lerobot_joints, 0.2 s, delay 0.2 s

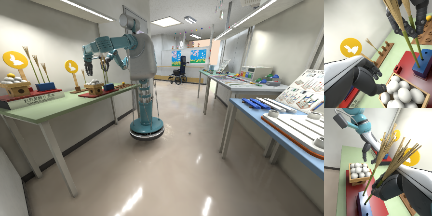R joints 53 2 -65 116 26 -92 65, 369 128 963, -13 29 -95, 91 42 0, 0, tips 15 38 124, 21 51 126, 4 52 125. L joints 63 72 -65 119 74 -51 6, 457 266 937, 0 0 -100, -77 64 0, 24, tips 15 -28 124, 21 -66 125, 4 -66 125. Torso joints 306. Base. Camera -214 1410 1036, 0 -93 -37, -100 0 -1
{"right_j1.pos": 53.2, "right_j2.pos": 2.3, "right_j3.pos": -65.0, "right_j4.pos": 116.0, "right_j5.pos": 25.7, "right_j6.pos": -91.8, "right_j7.pos": 64.8, "right_grip.pos": 0, "right_thumb_x.pos": 15.2, "right_thumb_y.pos": 37.8, "right_thumb_z.pos": 124.0, "right_index_x.pos": 21.2, "right_index_y.pos": 50.9, "right_index_z.pos": 125.8, "right_middle_x.pos": 3.6, "right_middle_y.pos": 51.7, "right_middle_z.pos": 124.6, "left_j1.pos": 62.8, "left_j2.pos": 72.1, "left_j3.pos": -64.9, "left_j4.pos": 118.6, "left_j5.pos": 74.1, "left_j6.pos": -51.0, "left_j7.pos": 5.7, "left_grip.pos": 25, "left_thumb_x.pos": 14.8, "left_thumb_y.pos": -27.5, "left_thumb_z.pos": 124.5, "left_index_x.pos": 21.3, "left_index_y.pos": -66.2, "left_index_z.pos": 125.2, "left_middle_x.pos": 4.5, "left_middle_y.pos": -66.5, "left_middle_z.pos": 125.3, "t1.pos": 306.4, "forward.pos": 0.0, "left.pos": 0.0, "turn_left.pos": 0.0}

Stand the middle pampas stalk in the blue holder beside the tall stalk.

{"right_j1.pos": 52.0, "right_j2.pos": 2.9, "right_j3.pos": -66.2, "right_j4.pos": 114.8, "right_j5.pos": 24.3, "right_j6.pos": -89.8, "right_j7.pos": 64.4, "right_grip.pos": 0, "right_thumb_x.pos": 14.8, "right_thumb_y.pos": 43.8, "right_thumb_z.pos": 122.2, "right_index_x.pos": 20.8, "right_index_y.pos": 48.2, "right_index_z.pos": 124.6, "right_middle_x.pos": 4.0, "right_middle_y.pos": 49.6, "right_middle_z.pos": 123.9, "left_j1.pos": 62.8, "left_j2.pos": 72.1, "left_j3.pos": -64.9, "left_j4.pos": 118.6, "left_j5.pos": 74.1, "left_j6.pos": -51.0, "left_j7.pos": 5.7, "left_grip.pos": 25, "left_thumb_x.pos": 14.8, "left_thumb_y.pos": -27.7, "left_thumb_z.pos": 124.5, "left_index_x.pos": 21.3, "left_index_y.pos": -66.1, "left_index_z.pos": 125.2, "left_middle_x.pos": 4.5, "left_middle_y.pos": -67.2, "left_middle_z.pos": 125.4, "t1.pos": 306.4, "forward.pos": 0.0, "left.pos": 0.1, "turn_left.pos": 0.0}
